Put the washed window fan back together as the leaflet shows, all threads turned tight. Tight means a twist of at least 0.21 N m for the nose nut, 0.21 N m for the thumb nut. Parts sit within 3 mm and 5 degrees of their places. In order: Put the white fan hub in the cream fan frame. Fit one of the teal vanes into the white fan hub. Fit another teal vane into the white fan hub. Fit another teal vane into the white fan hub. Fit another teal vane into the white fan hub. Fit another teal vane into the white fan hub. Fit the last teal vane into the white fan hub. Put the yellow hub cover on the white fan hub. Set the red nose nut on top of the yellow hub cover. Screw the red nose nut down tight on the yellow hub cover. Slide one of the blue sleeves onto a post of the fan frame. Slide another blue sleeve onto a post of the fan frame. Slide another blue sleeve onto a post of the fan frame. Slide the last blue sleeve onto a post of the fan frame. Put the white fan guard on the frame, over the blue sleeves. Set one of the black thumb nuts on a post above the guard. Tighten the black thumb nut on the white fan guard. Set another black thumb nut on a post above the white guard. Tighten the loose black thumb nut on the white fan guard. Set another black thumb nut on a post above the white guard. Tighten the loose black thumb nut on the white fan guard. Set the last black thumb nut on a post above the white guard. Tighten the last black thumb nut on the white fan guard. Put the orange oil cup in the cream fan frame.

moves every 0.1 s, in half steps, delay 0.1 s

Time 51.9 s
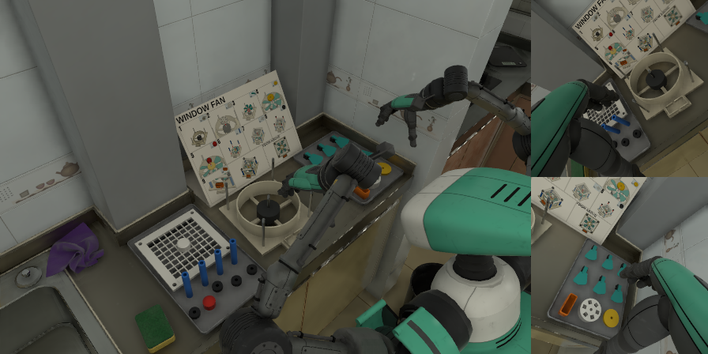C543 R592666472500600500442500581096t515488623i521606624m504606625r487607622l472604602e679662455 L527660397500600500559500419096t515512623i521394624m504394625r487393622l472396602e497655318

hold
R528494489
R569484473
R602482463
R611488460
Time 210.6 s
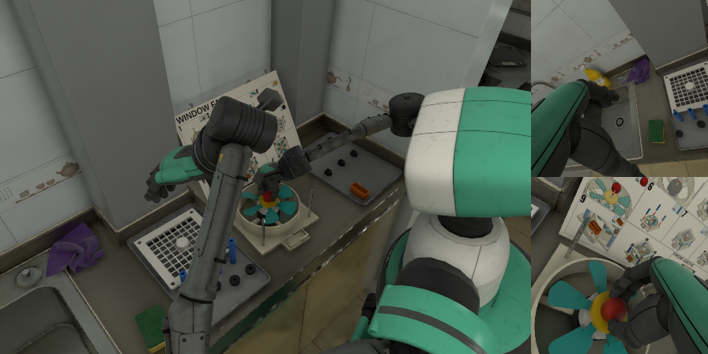C543 R504711457499600499458500591022t510528624i525565625m507566625r490543556l478542551e592652469 L474618361500600501587500450096t515512623i521394624m504394625r487393622l472396602e481623283

hold
R501498502t515532487
hold
Rt513526491i497490497m499487495
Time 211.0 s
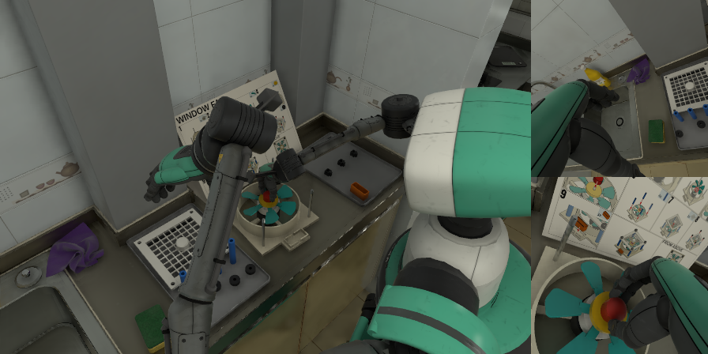C543 R504711457500600500466500594022t510528624i525565625m507566625r490543556l478542551e590652469 L474618361500600501587500450096t515512623i521394624m504394625r487393622l472396602e481623283

Rt505510498i499496499m499495498
Rt499500500i500501500m500501500
Rt500499500m500501500
Rt501499500i500502500m500502500
Rt501499500i500502500m500502500
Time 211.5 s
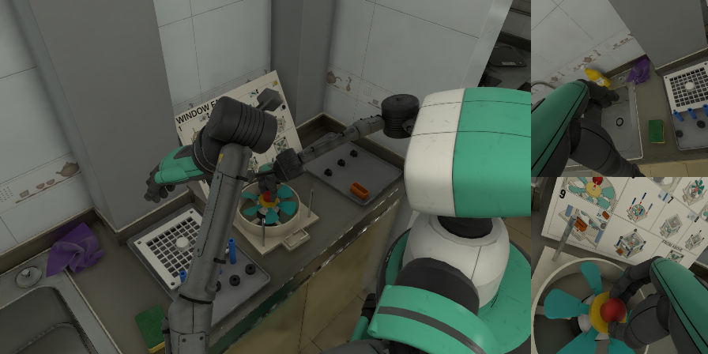C543 R504711457500600500466500594026t509525624i525566625m507567625r490543556l478542551e590652469 L474618361500600501587500450096t515512623i521394624m504394625r487393622l472396602e481623283

Rt501495500i500505500m500505500r500500501l500500501
Rt504493500i500507500m500506500r500499502l501498503
Rt505495500i499505500m500504500r500498506l501497504
Rt504498500r500499504l500499504
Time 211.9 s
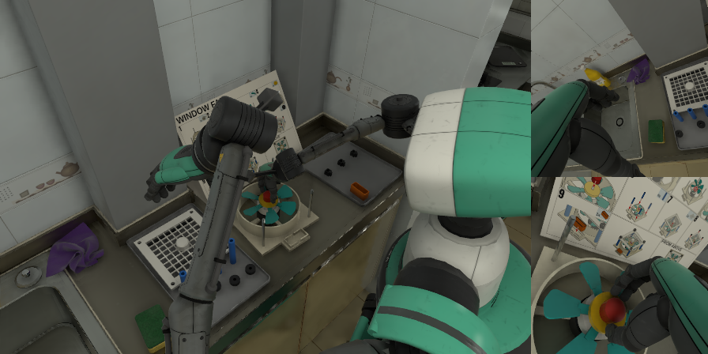C543 R504711457500600500467500594038t512520624i525572625m507573625r490542558l478541553e590652469 L474618361500600501587500450096t515512623i521394624m504394625r487393622l472396602e481623283

Rt502501500l500500503
Rr500500502l500500503
hold
Rr500500502
Rr500500502l501500501
R500496500r500500502l501500501
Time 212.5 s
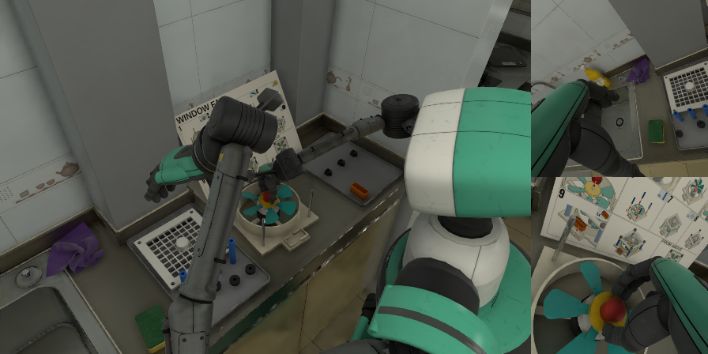C543 R504711457500600500467500594038t515520624i524573625m507574625r490541564l478539558e590652469 L474618361500600501587500450096t515512623i521394624m504394625r487393622l472396602e481623283

R500478500l501500501
R500454500r500500501
R500442500r500499501
R502444499
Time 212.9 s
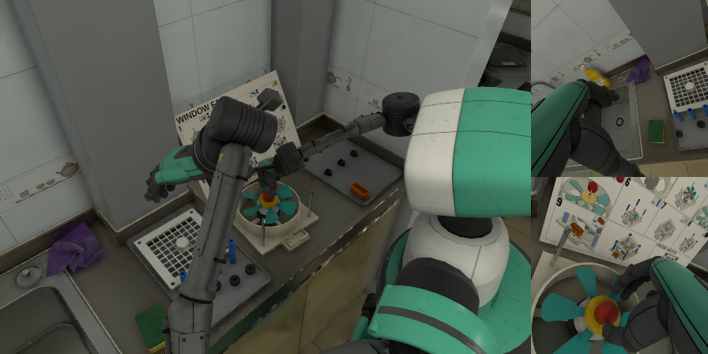C543 R504704457500600500467500594038t515520624i524573625m507574625r490541565l479539559e590650470 L474618361500600501587500450096t515512623i521394624m504394625r487393622l472396602e481623283

R500442500
R500442500
R500460500
R500484500
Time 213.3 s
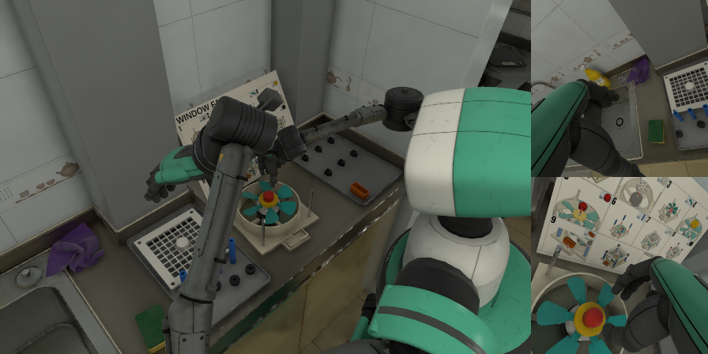C543 R504693457500600500467500594038t515520624i524573625m507574625r490540566l479539559e590647470 L474618361500600501587500450096t515512623i521394624m504394625r487393622l472396602e481623283

hold
hold
hold
B502507500
B507520500
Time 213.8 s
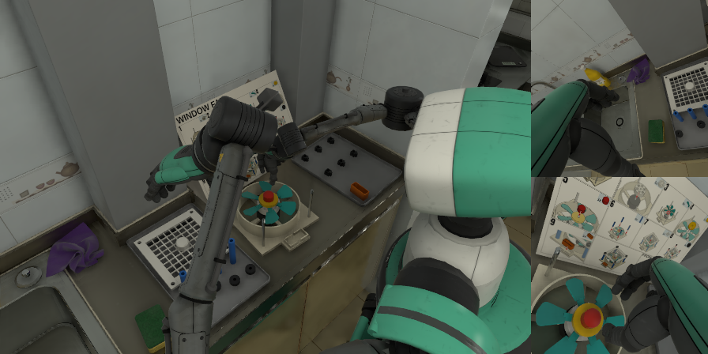C543 R504692457500600500467500594038t515520624i524573625m507574625r490540566l479539559e589647469 L474618361500600501587500450096t515512623i521394624m504394625r487393622l472396602e480623283

R497500497 B513535501
B517546501
B519553501
B519555501
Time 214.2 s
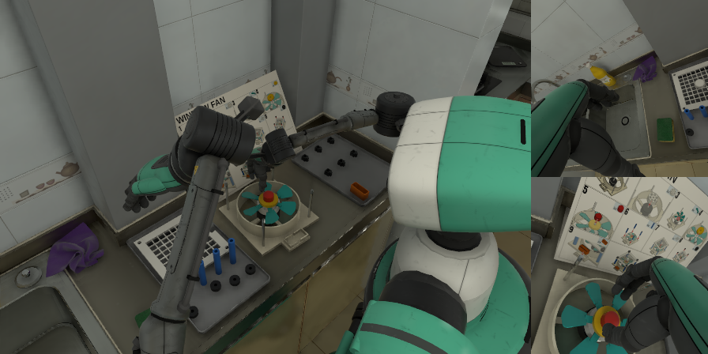C543 R491693446500600500466500594038t515520624i524573625m507574625r490540566l479539559e575647457 L461618350500600500587500451096t515512623i521394624m504394625r487393622l472396602e466623270

B517550501
B514541501
B510528500
B505514500
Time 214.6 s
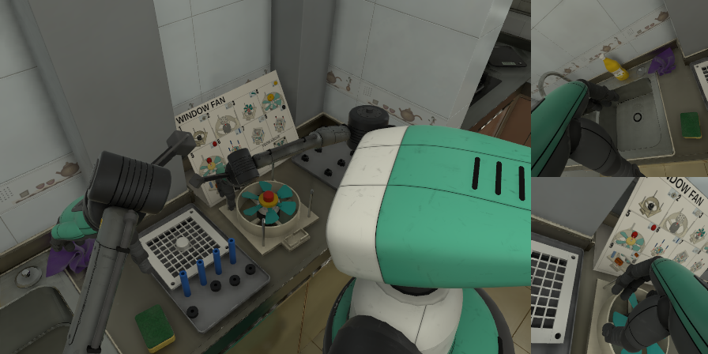C543 R474692431501600500466500594038t515520624i524573625m507574625r490540566l479539559e560647444 L444618334500600501587500451096t515512623i521394624m504394625r487393622l472396602e451623257

hold
hold
hold
hold
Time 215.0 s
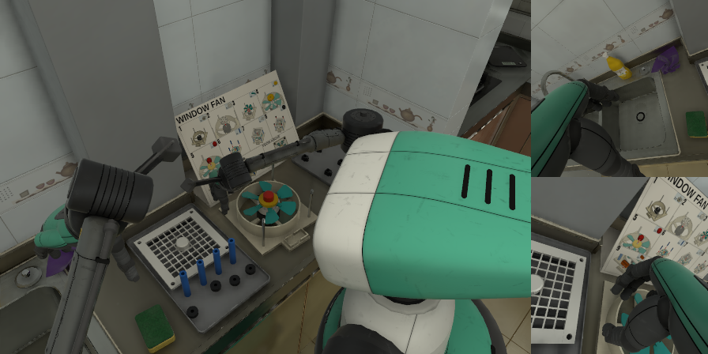C543 R474693431500600500466500594038t515520624i524573625m507574625r490540566l479539559e559647444 L444617335500600501587500451096t515512623i521394624m504394625r487393622l472396602e451623257

hold
hold
hold
hold
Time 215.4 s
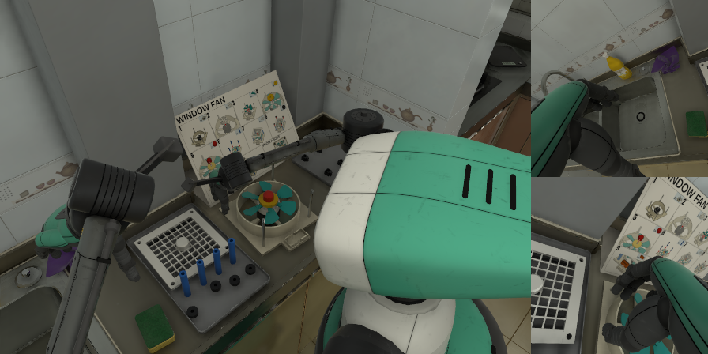C543 R473693430500600500466500594038t515520624i524573625m507574625r490540566l479539559e559647444 L443618334500600501587500451096t515512623i521394624m504394625r487393622l472396602e451623257

hold
hold
R505498488500484500500t500503500i500497500m500497500
R510498476500468500500t501507499i500498500m500497499
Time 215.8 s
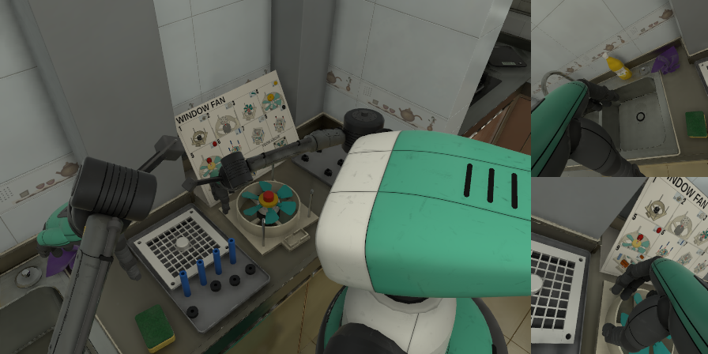C543 R473693430500600500465500594038t515520624i524573625m507574625r490540566l479539559e560647444 L443618334500600501587500451096t515512623i521394624m504394625r487393622l472396602e451623257

R512500471500462500500t500502500i500499500m500498500
R512502471500462500500t500505499i500498500m500497499
R513506473501462502500t501513497i499494499m499493498r500501498l500500498
R511508474501462502500t500501500i500499500m500499500r500500501l500499500
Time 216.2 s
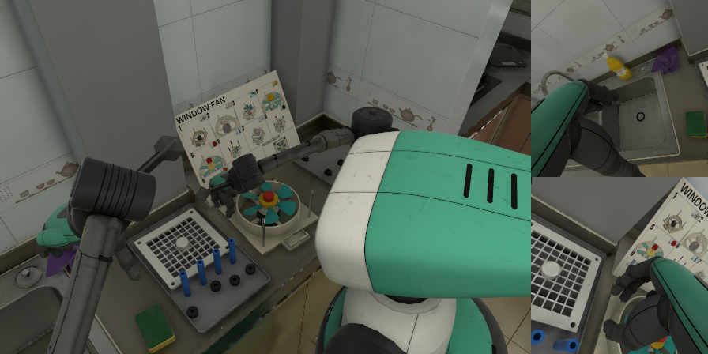C543 R476693425501600500444500583031t515524624i524571625m507571625r490540566l479539559e565646445 L444618334500600501587500451096t515512623i521394624m504394625r487393622l472396602e451623257

R511510474500462500500t500495501m500502501r500500501l500500501
R511510474500462500500
R511512476498464501500
R510514476498464501500
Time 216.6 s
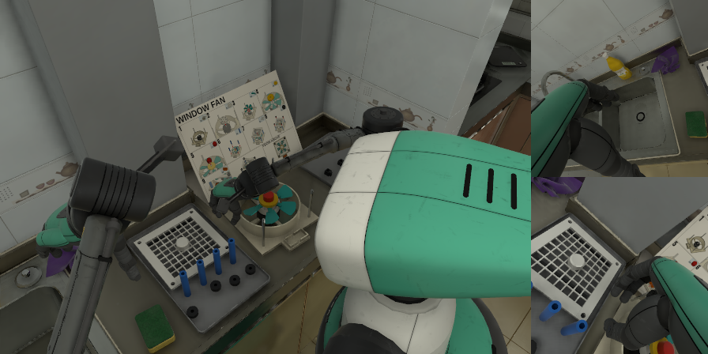C543 R478695419500600501421500561030t515524624i524570625m506570625r490540566l478539560e574646445 L443618334500600501587500451096t515512623i521394624m504394625r487393622l472396602e451623257

R508516479500462500500
R509518481500464500500
R507522488498478501500e516496499
R503524495
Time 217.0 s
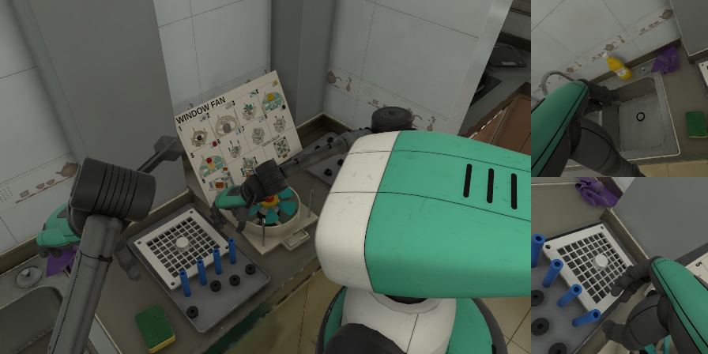C543 R480699415501600500408500539031t515523624i524570625m506570625r490540566l478539560e578646445 L443618334500600501587500451096t515512623i521394624m504394625r487393622l472396602e451623257

hold
R500506500500500500500
R500500500
hold
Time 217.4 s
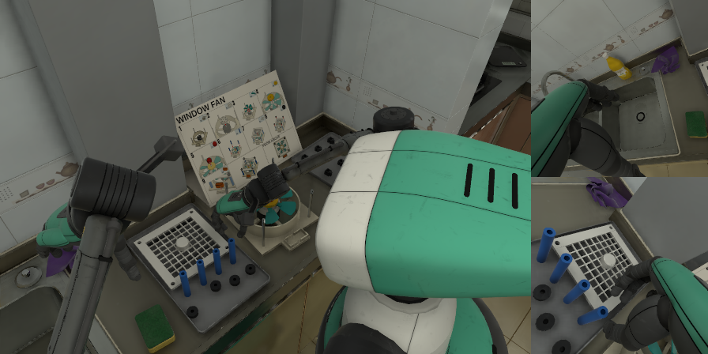C543 R480702415500600500407500537031t515523624i524570625m506570625r490540566l478539560e578646445 L443618334500600501587500451096t515512623i521394624m504394625r487393622l472396602e451623257

R502502499
R499520498
R499540496
R499548496
R497546497
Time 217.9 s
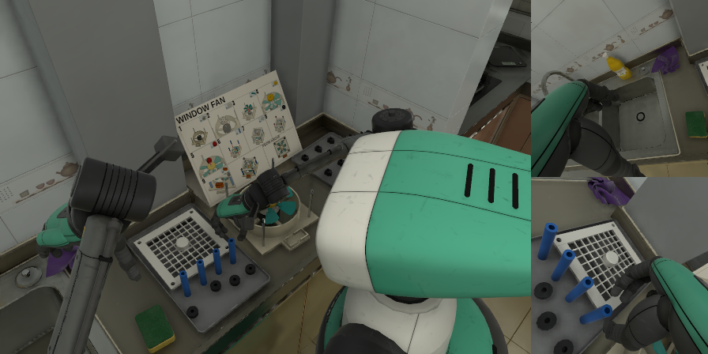C543 R480706414500600500407501537031t515523624i524570625m506570625r490540566l478539560e578648445 L443618334500600501587500451096t515512623i521394624m504394625r487393622l472396602e451623257

R499536498
R499522498
R500510500
hold
